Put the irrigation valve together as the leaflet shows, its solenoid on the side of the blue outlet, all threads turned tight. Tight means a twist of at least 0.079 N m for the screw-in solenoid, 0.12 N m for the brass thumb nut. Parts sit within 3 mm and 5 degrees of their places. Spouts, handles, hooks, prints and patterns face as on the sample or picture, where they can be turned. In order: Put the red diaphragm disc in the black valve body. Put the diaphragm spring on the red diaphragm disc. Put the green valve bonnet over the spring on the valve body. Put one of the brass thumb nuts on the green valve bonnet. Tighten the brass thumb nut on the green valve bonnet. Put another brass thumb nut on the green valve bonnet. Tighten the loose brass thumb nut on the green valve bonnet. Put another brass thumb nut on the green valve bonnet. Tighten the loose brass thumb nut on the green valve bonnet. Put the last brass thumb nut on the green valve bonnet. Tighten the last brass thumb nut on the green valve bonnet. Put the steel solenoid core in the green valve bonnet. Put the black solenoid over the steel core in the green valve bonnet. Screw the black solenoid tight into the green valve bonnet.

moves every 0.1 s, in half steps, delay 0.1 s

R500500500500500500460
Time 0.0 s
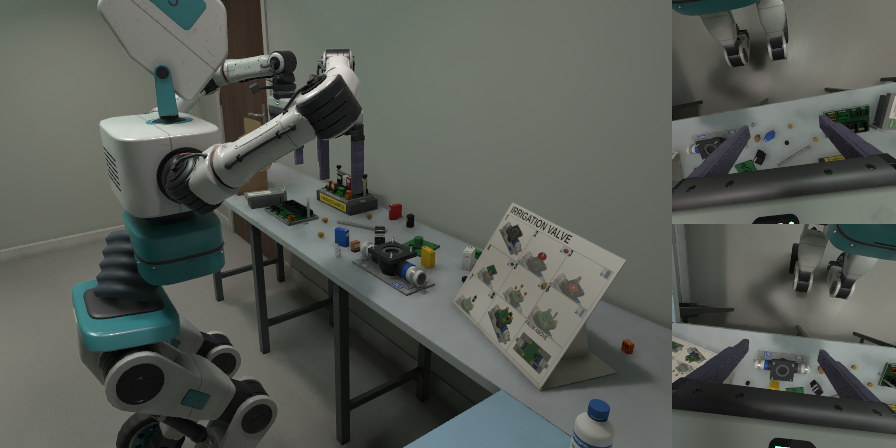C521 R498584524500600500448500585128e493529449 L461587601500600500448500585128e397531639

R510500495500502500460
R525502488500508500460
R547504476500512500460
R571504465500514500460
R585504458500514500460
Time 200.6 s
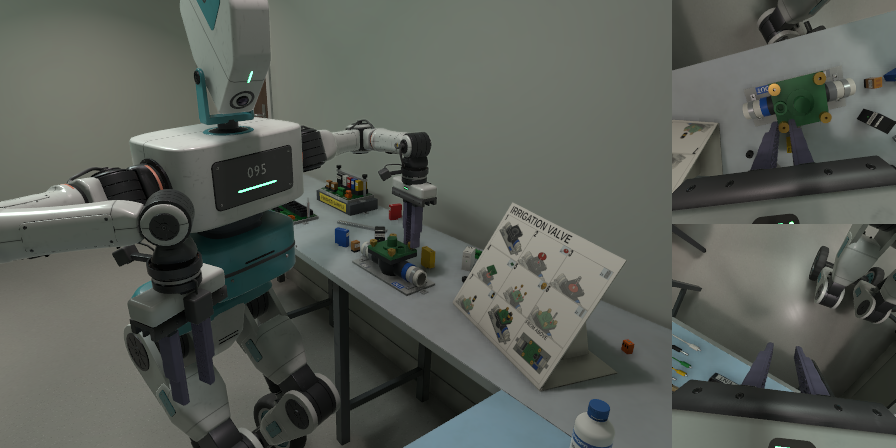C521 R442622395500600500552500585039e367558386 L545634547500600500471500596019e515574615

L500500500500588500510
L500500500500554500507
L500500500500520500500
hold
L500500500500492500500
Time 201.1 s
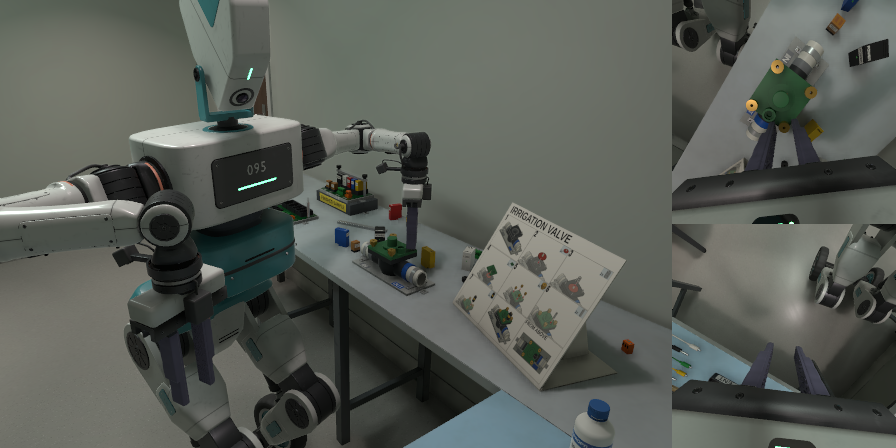C521 R442622395500600500552500585039e367557386 L545634547500600500523500597026e514575615

L500500500500458500500
L500500500500422500500
L500500500500406500500e501506498
L500500500500404500500
L502500501500404500500
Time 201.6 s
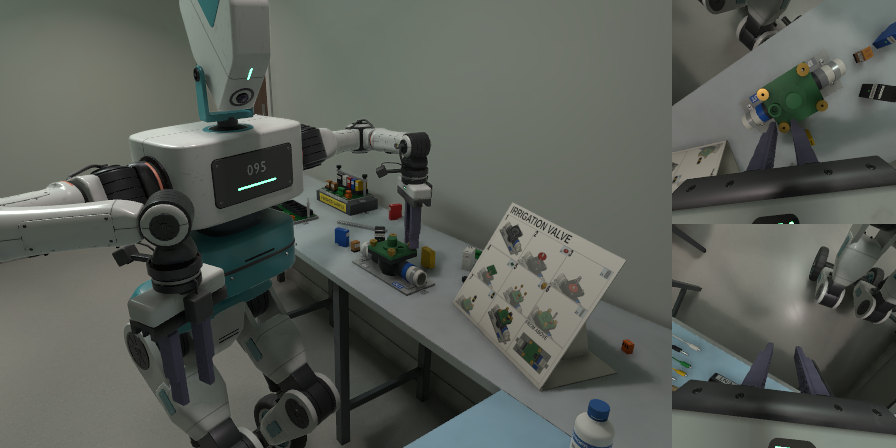C521 R442622395500600500552500585039e367557386 L545634547500600500465500594026e515575615

L500500500500404500500
L500500500500404500500e499504502
L500500500500410500500
L500500500500444500500
hold
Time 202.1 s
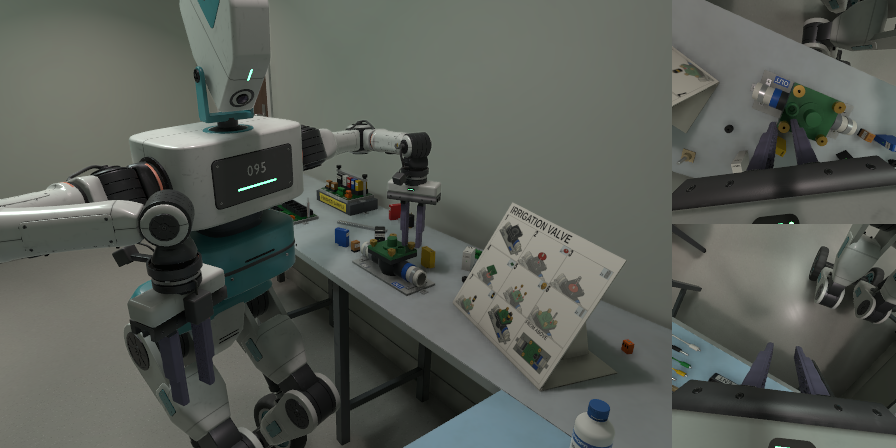C521 R442622395500600500552500585039e367557386 L545634547500600501406500534026e515575615

L500500500500498500500
L500500500500500500489
hold
hold
hold
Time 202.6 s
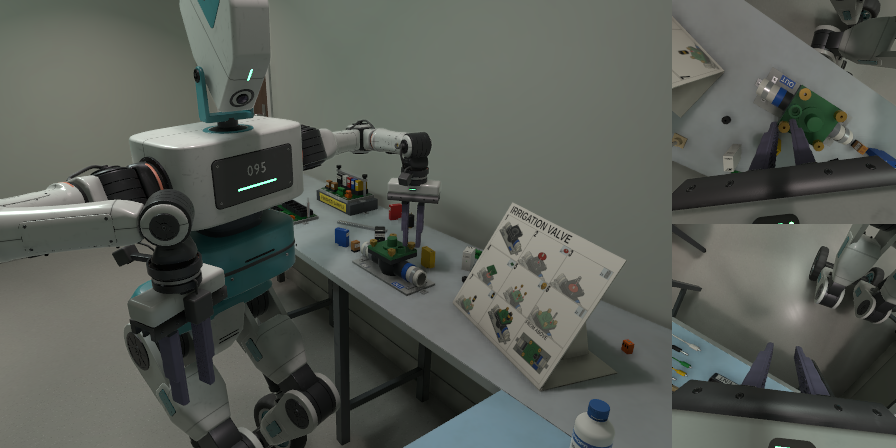C521 R442622395500600500552500585039e367557386 L545634547500600501405500531018e515575615

hold
L500500500500500500495
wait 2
L500500500500542500500
L500500500500582500500e500502500
L500500500500594500500
L500500500500596500500
L500500500500596500500e501500498
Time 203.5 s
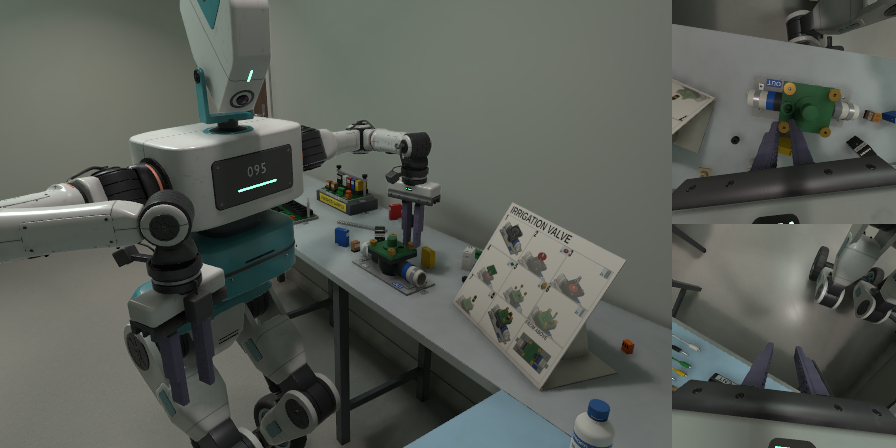C521 R442622395500600500552500585039e367558386 L545634547500600501438500578018e515575615

L500500500500596500500
L500500500500596500500
L500500500500590500510e498504499
L500500500500556500507
hold
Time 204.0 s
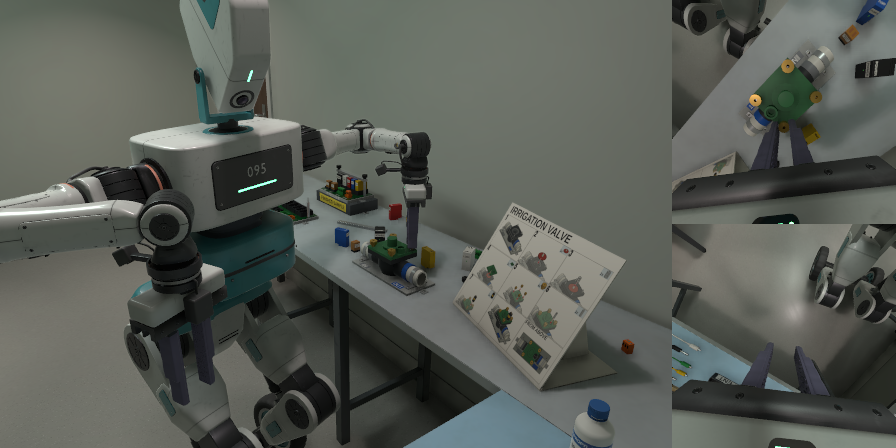C521 R442622395500600500552500585039e367557386 L545634547500600500519500598018e514575615

hold
hold
hold
L500500500500494500500
L500500500500460500500
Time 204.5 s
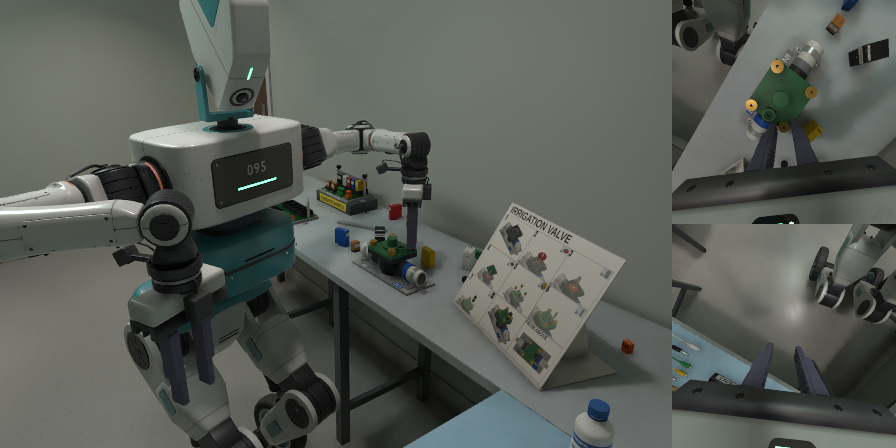C521 R442622395500600500552500585039e367557386 L545634547500600500521500598025e514575615

L500500500500422500500
L500500500500406500500
L500500500500404500500e499506502
L500500500500404500500
L500500500500404500500
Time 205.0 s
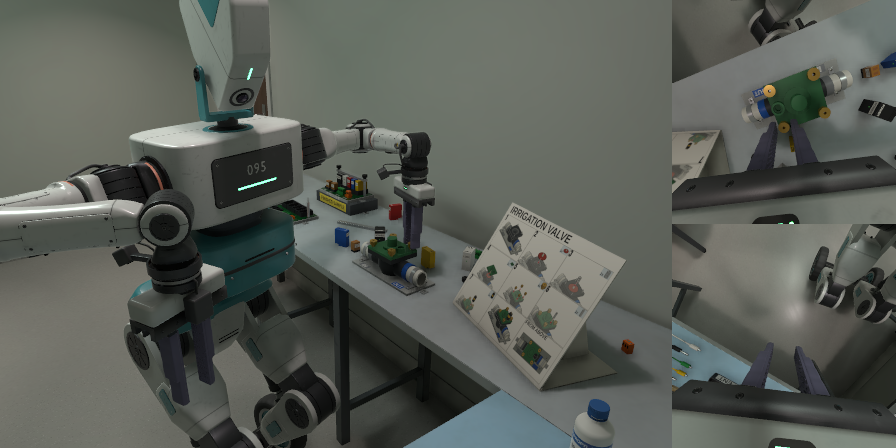C521 R442622395500600500552500585039e367557386 L545634547500600501448500585025e515575615

L500500500500404500500
L500500500498410499500e498506499
L500500500500444500500
L500500500500482500500
hold
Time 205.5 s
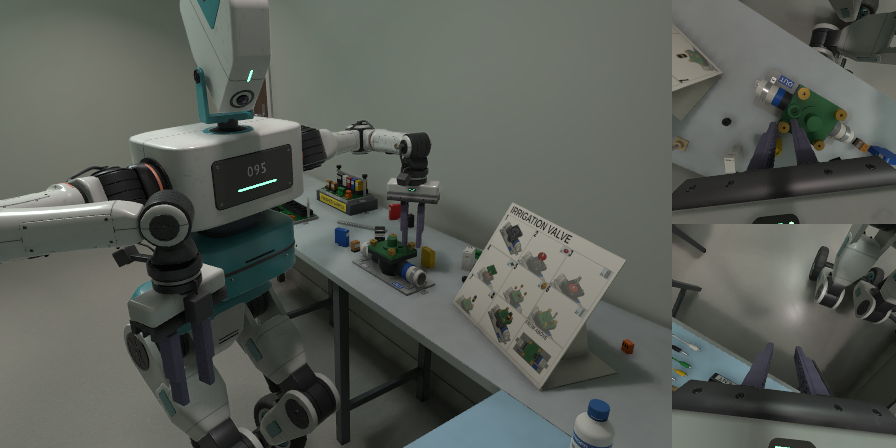C521 R442622395500600500552500585039e367557386 L545634547500600501405500530025e515575615

L500500500500500500489
hold
hold
hold
L500500500500508500500
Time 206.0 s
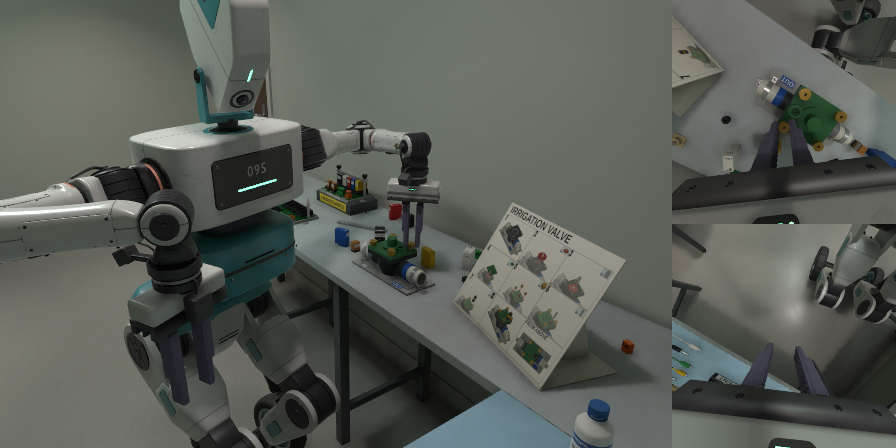C521 R442622395500600500552500585039e367557386 L545634547500600501405500530018e515575615

L500500500500542500500
L500500500500578500495
L500500500500594500500e501500498
L500500500500596500500
L500500500500596500500
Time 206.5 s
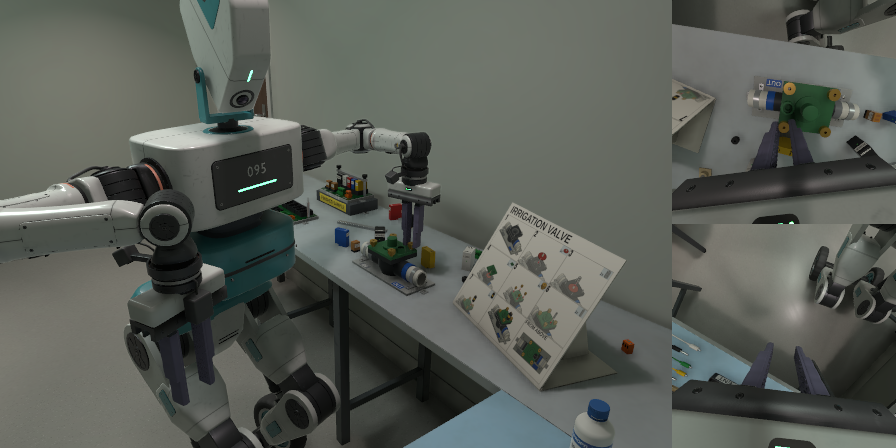C521 R442623395500600500552500585039e367558386 L545634547500600501438500578018e515575615

L500500500499596502500e498506499
L500500500499596502500
L500500500500590500510
L500500500500554500507
L500500500500518500500
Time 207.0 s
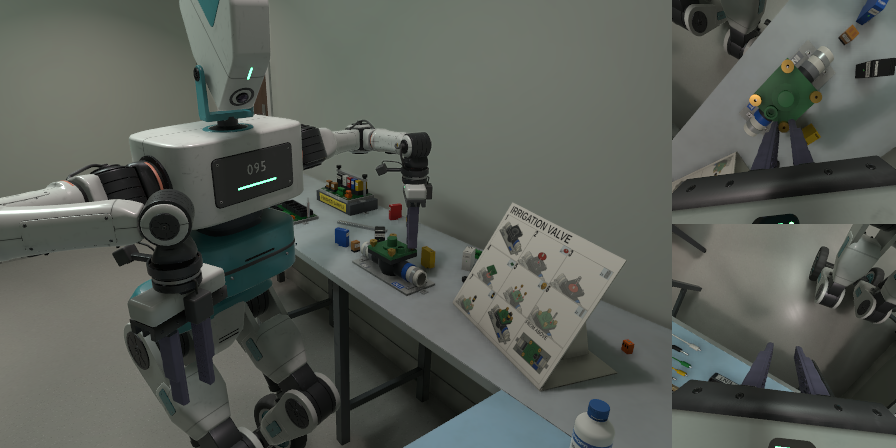C521 R442622395500600500552500585039e367557386 L545634547500600500519500598018e514575615

hold
hold
hold
L500500500500492500500
L500500500500458500500
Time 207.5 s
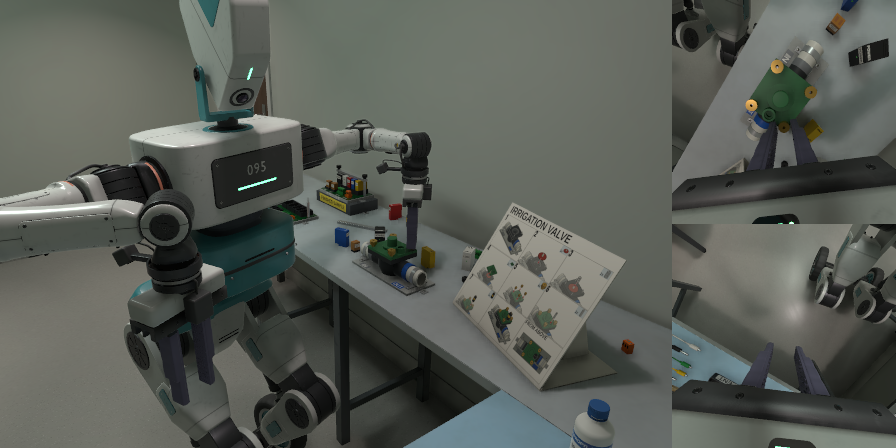C521 R442622395500600500552500585039e367557386 L545634547500600500520500598025e515575615

L500500500500422500500e499506502
L500500500500408500500
L500500500500404500500
L500500500500404500500
L500500500500404500500e500504500
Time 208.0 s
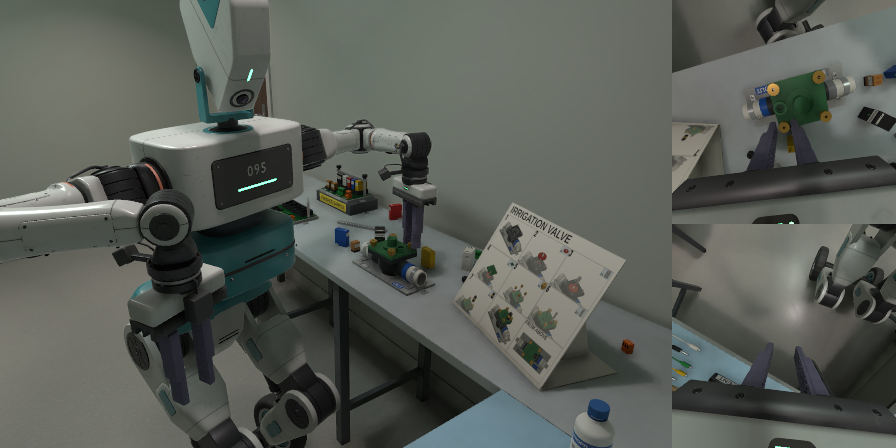C521 R442622395500600500552500585039e367557386 L545634547500600500440500580025e515574615

L500500500500404500500
L500500500500410500500
L500500500500444500500
hold
hold
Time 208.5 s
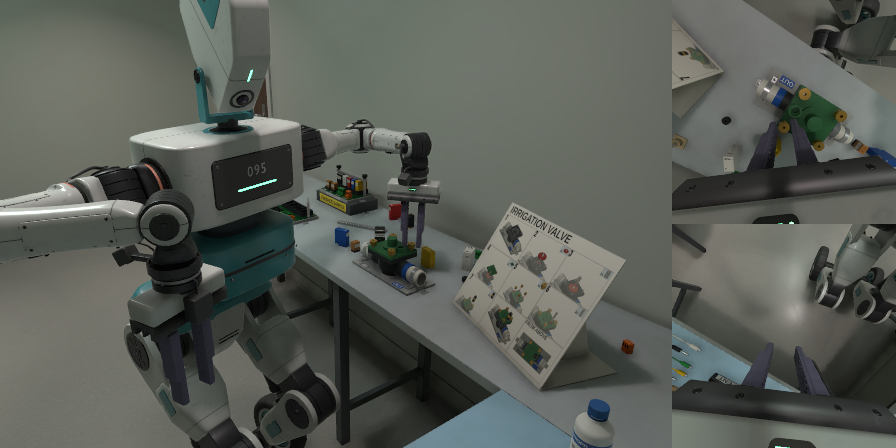C521 R442622395500600500552500585039e367557386 L545634547500600500405500530025e515575615

L500500500500500500489
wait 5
L500500500500500500495
hold
hold
L500500500500542500500e501504498
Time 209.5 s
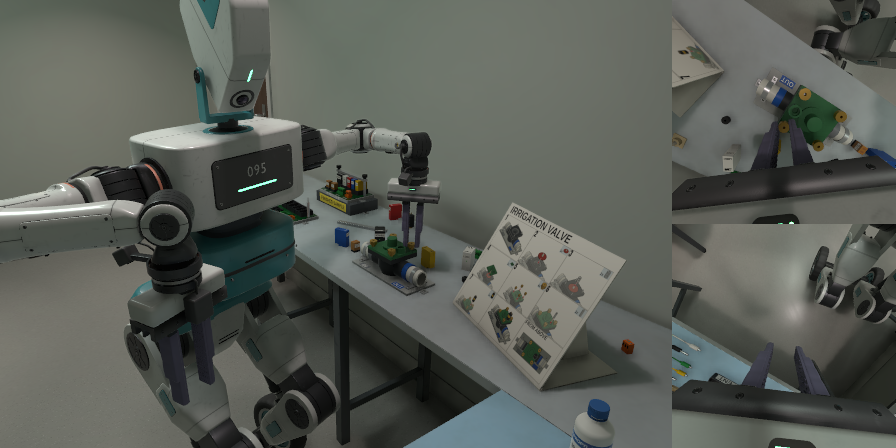C521 R442622395500600500552500585039e367557386 L545634547500600500405499530018e515575615

L500500500500584500500
L500500500500596500500
L500500500500596500500e501502498
L500500500500596500500
L500500500500596500500
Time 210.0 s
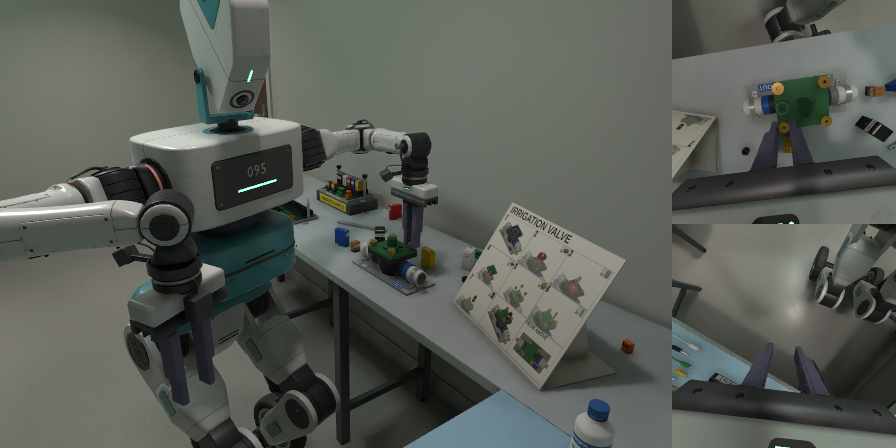C521 R442622395500600500552500585039e367558386 L545634547500600500462500592018e515575615

L500500500500596500500e501500498
L500500500500588500510
L500500500500554500507
L500500500500518500500
hold
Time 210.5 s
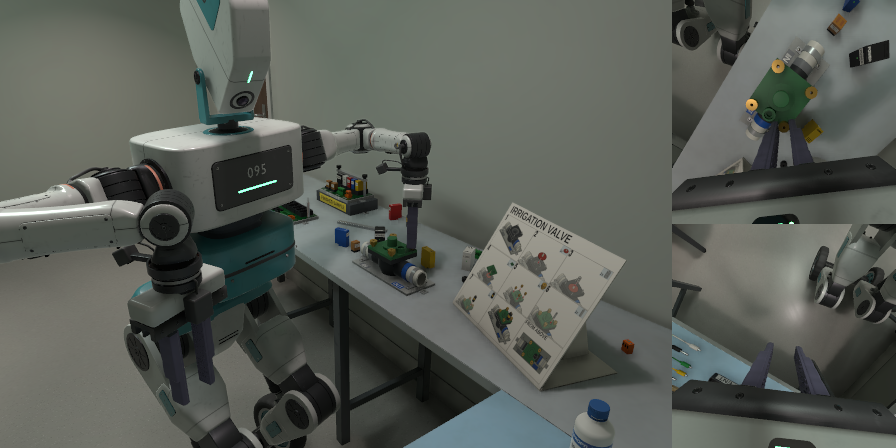C521 R442622395500600500552500585039e367558386 L545634547500600500522500597018e515575615

L500500500500500500500
hold
L500500500500492500500
L500500500500458500500
L500500500500424500500e501504498
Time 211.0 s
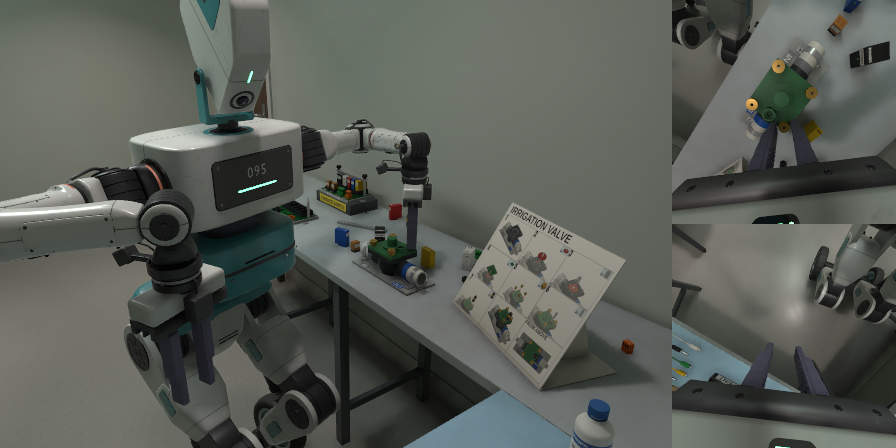C521 R442622395500600500552500585039e367558386 L545634547500600500508500600025e515574615

L500500500500408500500
L500500500500404500500
L500500500500404500500e500502500
L500500500500404500500
L500500500500402500500
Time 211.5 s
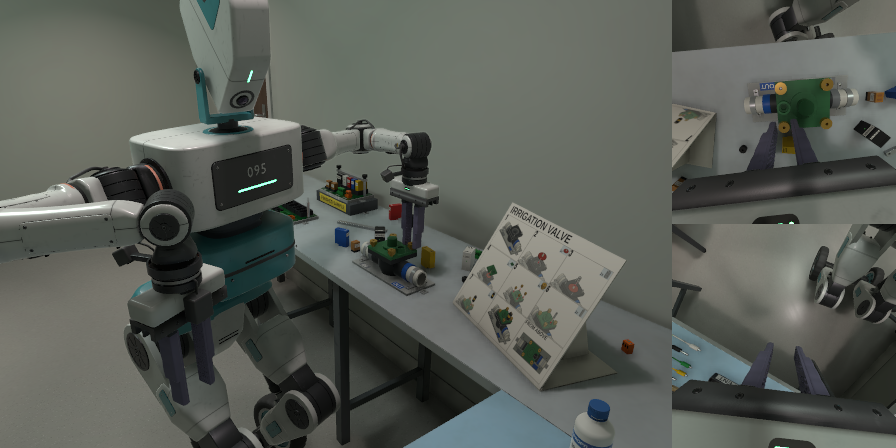C521 R442622395500600500552500585039e367558386 L545634547500600501427499568025e515575615

L500500500500410500500e499502502
L500500500500446500500
L500500500500482500500
hold
L500500500500500500489
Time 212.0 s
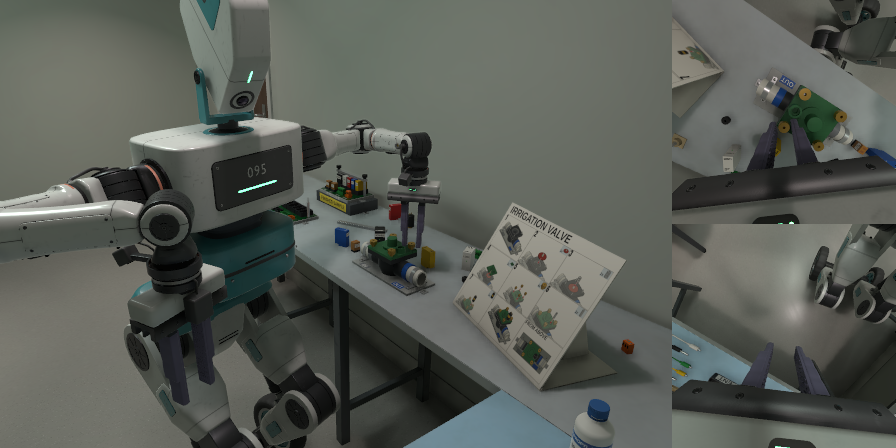C521 R442622395500600500552500585039e367558386 L545634547500600501405499530025e515575615

hold
hold
hold
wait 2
L500500500500508500500
L500500500500542500495
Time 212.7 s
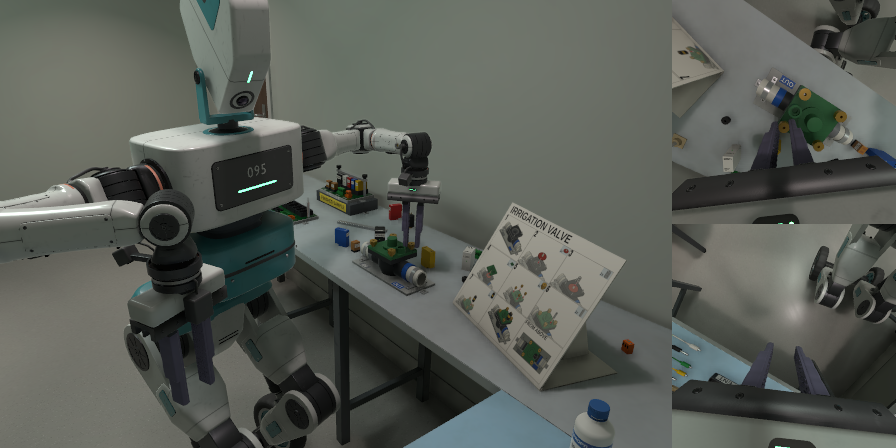C521 R442622395500600500552500585039e367558386 L545634547499600501405499531019e515575615

L500500500500578500500e499502502
L500500500500592500500
L500500500500594500500
L500500500500596500500e496506502
L500500500500596500500
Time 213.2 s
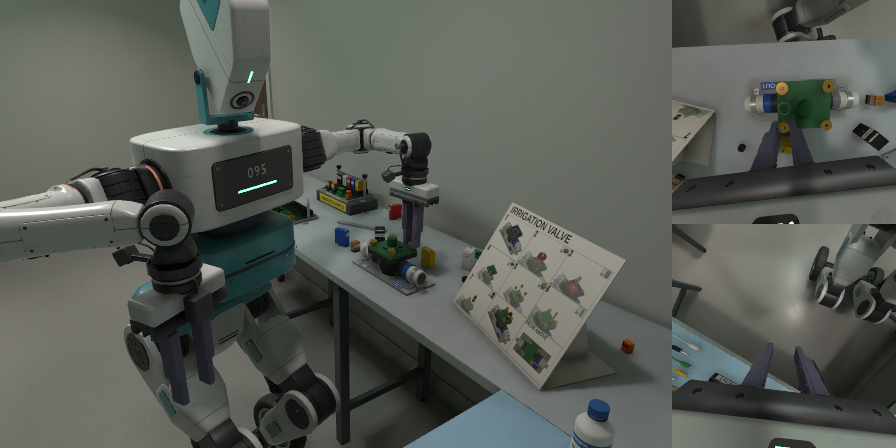C521 R442622395500600500552500585039e367557386 L545634547500600501453499588019e515575615

L500500500499596502500
L500500500499590502510
L500500500500556500507
hold
hold
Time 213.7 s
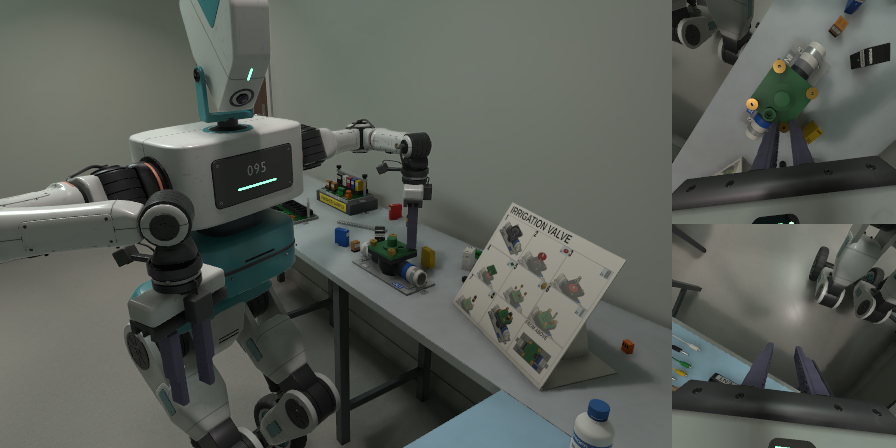C521 R442622395500600500552500585039e367557386 L545634547500600501522500597029e515574615

L500500500500494500500
L500500500500458500500e500508500
L500500500500422500500
L500500500500406500500
L500500500500404500500
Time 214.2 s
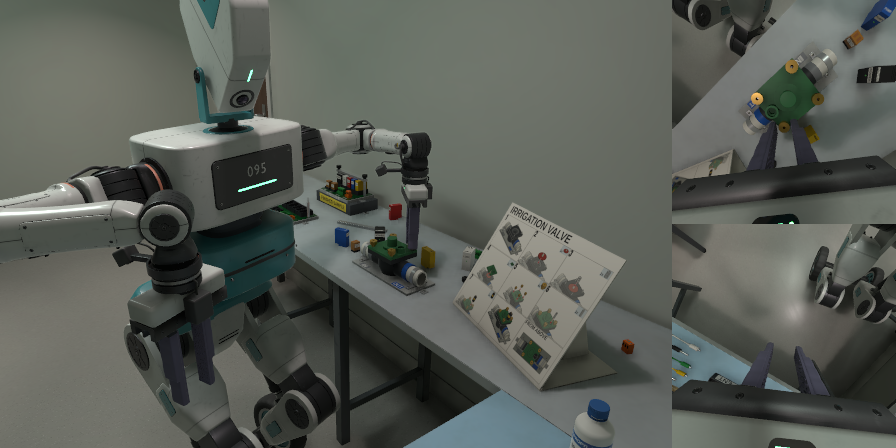C521 R442622395500600500552500585039e367557386 L545634547500600500482499598026e515575615

L500500500500404500500e499502502
L500500500500404500500
L500500500500404500500e498508499
L500500500500410500500
L500500500500444500500
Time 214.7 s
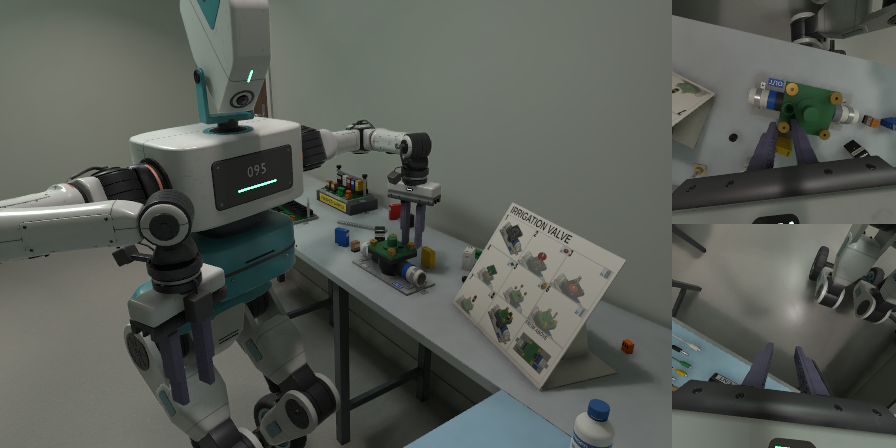C521 R442622395500600500552500585039e367557386 L545634547500600500411499546026e515575615

hold
hold
L500500500500500500489
hold
hold
hold
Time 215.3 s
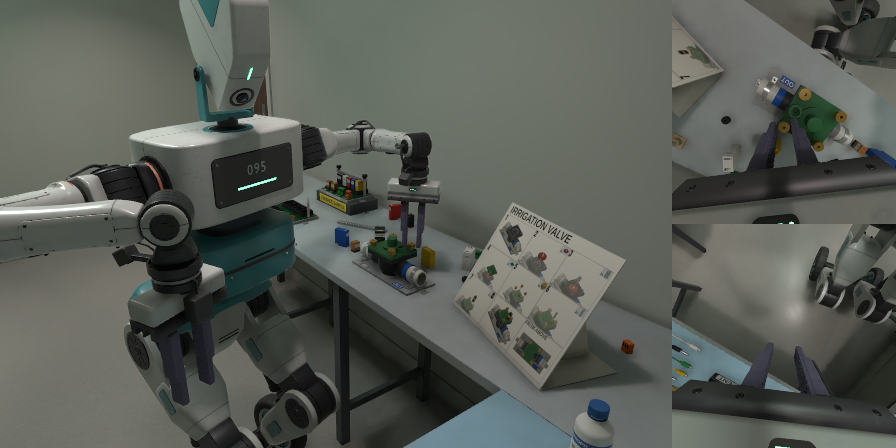C521 R442622395500600500552500585039e367557386 L545634547499600500405499530019e515575615

hold
hold
L500500500500500500495
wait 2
L500500500500542500500
L500500500500584500500
L500500500500596500500e498504503
L500500500500596500500
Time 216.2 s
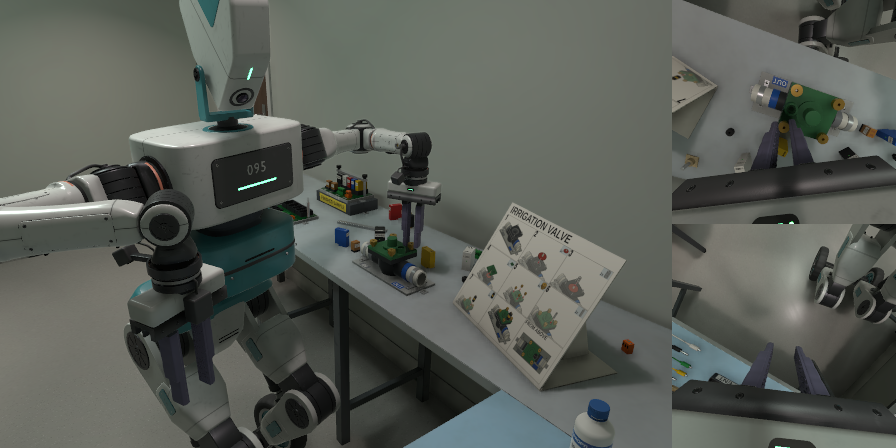C521 R442622395500600500552500585039e367557386 L545634547500600501425499566019e515575615

L500500500500596500500
L500500500500596500500
L500500500500596500500e499504502
L500500500500588500510
L500500500500554500507
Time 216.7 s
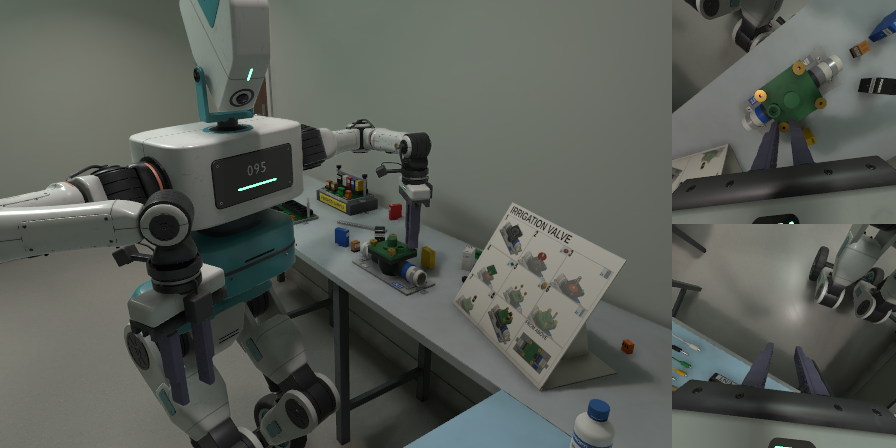C521 R442623395500600500552500585039e367558386 L545634547500600501506499600019e515575615

L500500500500518500500
hold
L500500500500500500500
hold
L500500500500494500500
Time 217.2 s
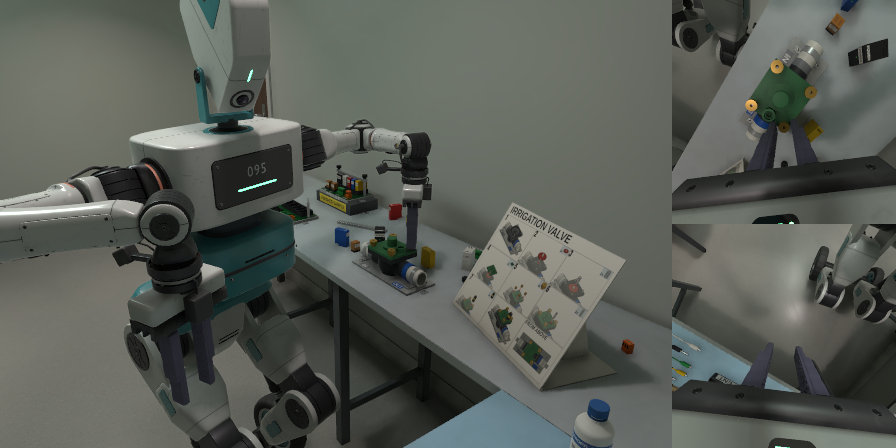C521 R442622395500600500552500585039e367557386 L545634547500600501522499597026e515575615

L500500500500458500500
L500500500500422500500e500504500
L500500500500406500500
L502500501500404500500
L500500500500404500500e499500502
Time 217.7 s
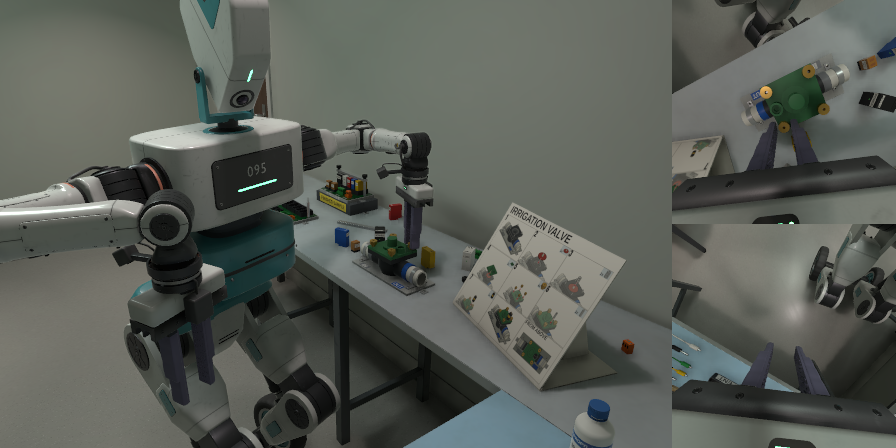C521 R442622395500600500552500585039e367557386 L545634547500600501456499590026e515575615

L500500500498404499500
L500500500498404499500e498502499
L500500500500410500500
L500500500500446500500
L500500500500482500500
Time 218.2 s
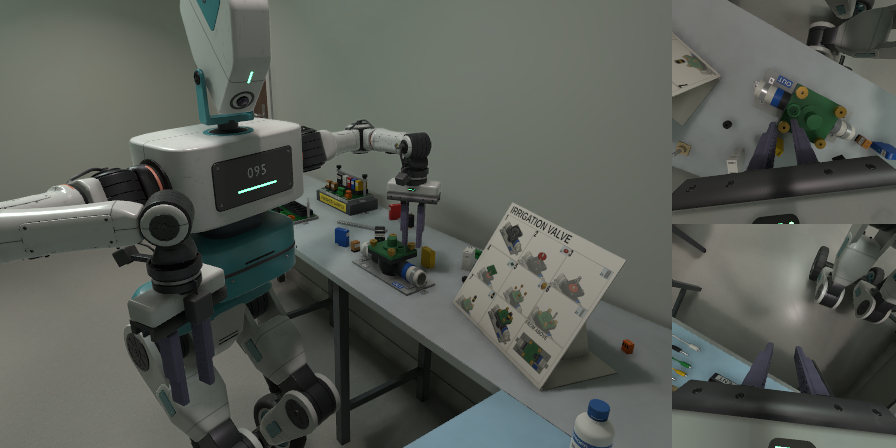C521 R442622395500600500552500585039e367558386 L545634547500600500405500532026e515575615

hold
L500500500500500500489
hold
hold
hold
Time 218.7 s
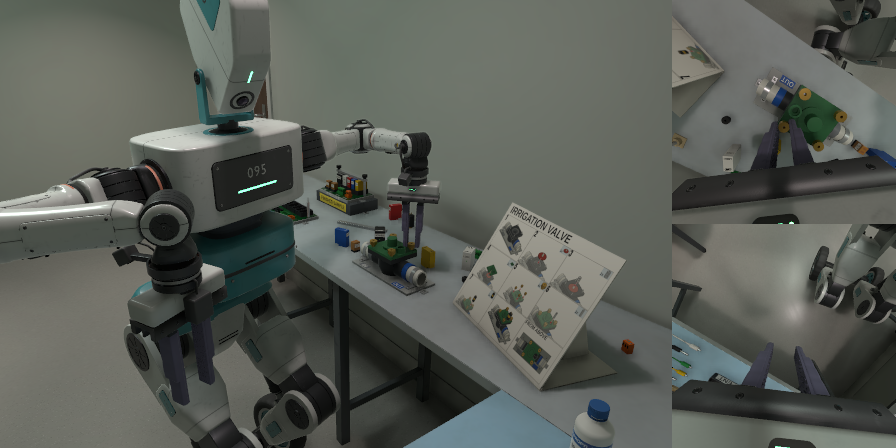C521 R442622395500600500552500585039e367558386 L545634547500600500405500530019e515575615

L500500500500508500500
L500500500500542500495e502504497
L500500500500578500500
L500500500500592500500
L500500500500596500500e501500498
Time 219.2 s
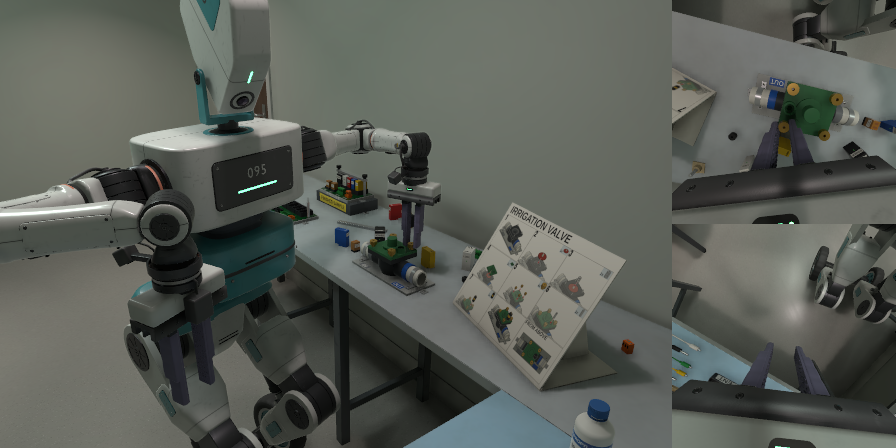C521 R442622395500600500552500585039e367558386 L545634547500600500431500572019e515575615

L500500500500596500500
L500500500500596500500
L500500500500596500500e498504499
L500500500500590500510
L500500500500556500507
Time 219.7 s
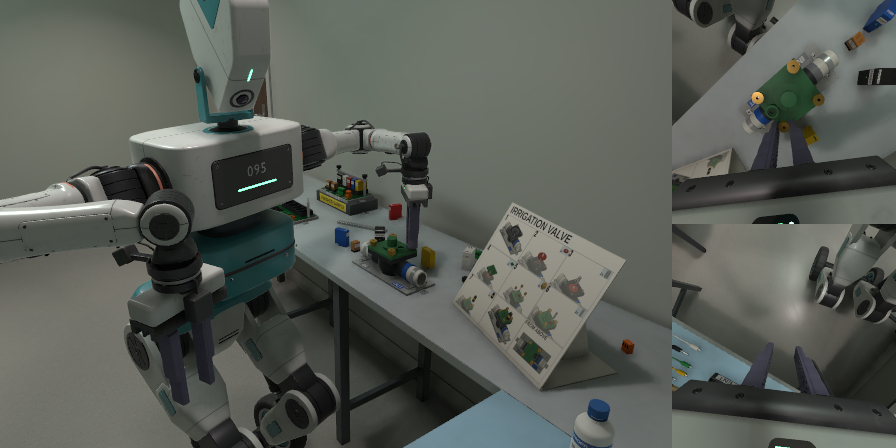C521 R442622395500600500552500585039e367557386 L545634547500600500514500599019e514575615

hold
hold
L500500500500492500500
L500500500500458500500
L500500500500422500500e501504498
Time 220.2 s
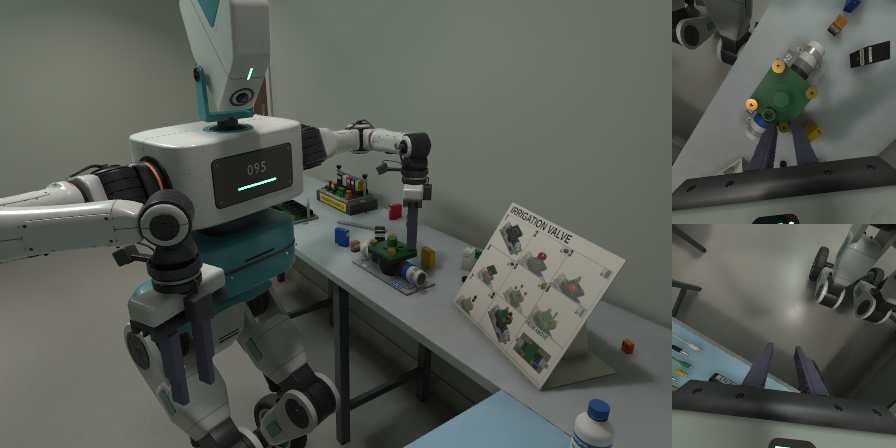C521 R442622395500600500552500585039e367557386 L545634547500600500509500600026e514575615

L500500500500408500500
L500500500500404500500
L500500500500404500500
L500500500500404500500e499506502
L500500500500404500500
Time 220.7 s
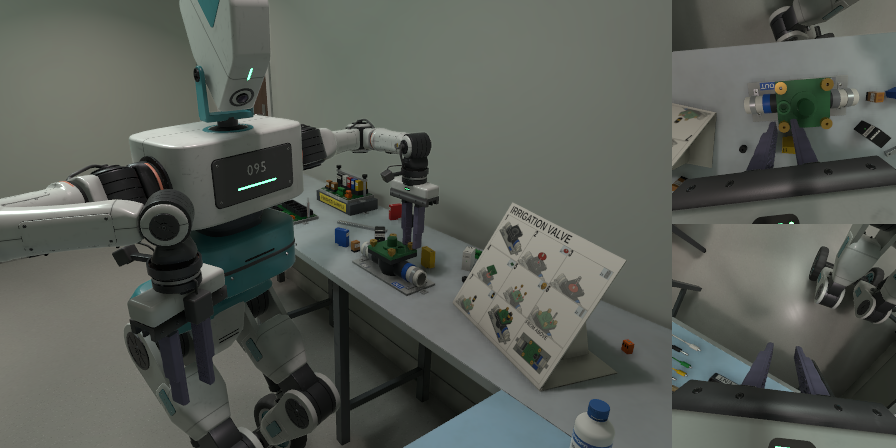C521 R442622395500600500552500585039e367557386 L545634547500600500427500568026e515575615

L500500500500410500500
L500500500500444500500
hold
hold
L500500500500500500489
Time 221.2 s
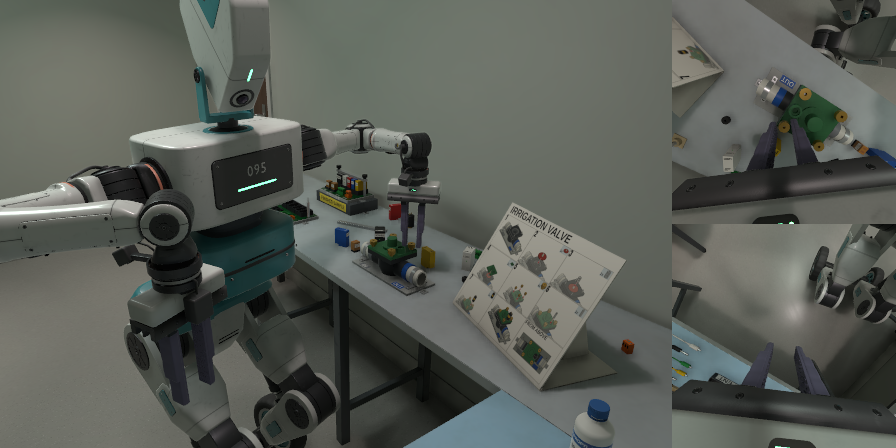C521 R442622395500600500552500585039e367557386 L545634547500600501405500530026e515575615

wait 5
L500500500500500500495
hold
hold
L500500500500542500500
L500500500500582500500e501504498
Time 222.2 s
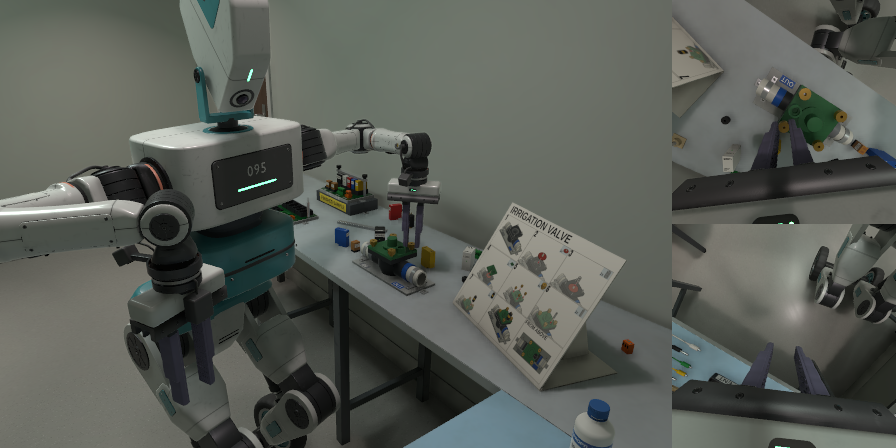C521 R442622395500600500552500585039e367557386 L545634547500600501410499543018e515574615

L500500500500594500500
L500500500500596500500
L500500500500598500500e500500500
L500500500500596500500
L500500500499596502500
